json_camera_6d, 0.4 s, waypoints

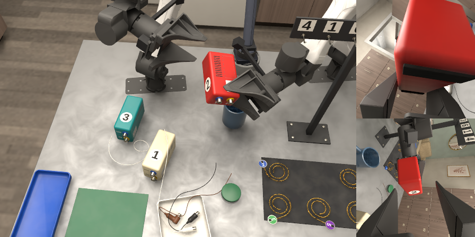R 45 -170 811, 81 59 -5, 27 -45 -85, 75. L 107 -63 795, -77 45 -45, -28 39 88, 50. Camera 850, -1 -57 -82
{"right": {"position": [0.045, -0.170, 0.811], "rotation": [0.521, -0.674, 0.523, 0.273, -0.449, -0.851], "gripper": 0.075}, "left": {"position": [0.107, -0.063, 0.795], "rotation": [-0.571, -0.802, 0.177, -0.281, 0.393, 0.875], "gripper": 0.050}}

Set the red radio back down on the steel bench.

{"right": {"position": [0.082, -0.153, 0.845], "rotation": [0.422, -0.746, 0.515, 0.318, -0.410, -0.855], "gripper": 0.075}, "left": {"position": [0.107, -0.061, 0.797], "rotation": [-0.574, -0.799, 0.181, -0.274, 0.396, 0.876], "gripper": 0.040}}
